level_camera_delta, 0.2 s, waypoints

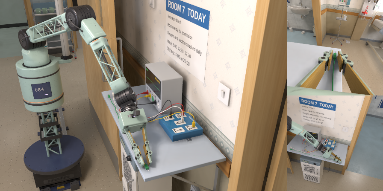R -7 853 1024, 28 50 -82, -95 0 -33, 21. Camera 883, -1 46 89, 100 2 0

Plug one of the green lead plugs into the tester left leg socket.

R500501500500500500479
